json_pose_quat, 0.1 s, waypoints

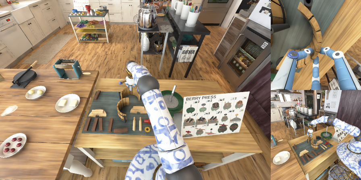R 695 205 90, 15 5 -99, 99 0 15, 18, tips 0 -16 147, 15 9 147, -15 9 147. Base. Camera 19 153 796, 68 1 -74, 2 -100 0
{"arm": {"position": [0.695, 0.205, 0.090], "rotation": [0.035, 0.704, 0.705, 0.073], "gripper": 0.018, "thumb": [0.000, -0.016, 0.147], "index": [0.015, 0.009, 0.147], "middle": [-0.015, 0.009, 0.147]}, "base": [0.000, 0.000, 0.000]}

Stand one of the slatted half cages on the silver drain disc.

{"arm": {"position": [0.695, 0.204, 0.091], "rotation": [0.036, 0.702, 0.707, 0.073], "gripper": 0.000, "thumb": [0.000, -0.003, 0.141], "index": [0.000, 0.000, 0.138], "middle": [0.000, 0.000, 0.138]}, "base": [0.000, 0.000, 0.001]}
